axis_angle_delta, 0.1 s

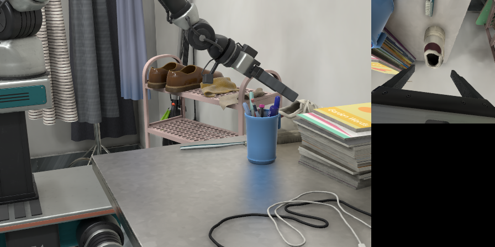R 669 -283 882, 80 -11 -59, 14 99 -1, 119. Camera -31 -1560 1212, 30 91 -28, 95 -32 -3

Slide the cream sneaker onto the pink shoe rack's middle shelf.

position: 1.6 -0.3 -3.0; rotation: 0.32 0.95 0.00 1.1; gripper: 11.6
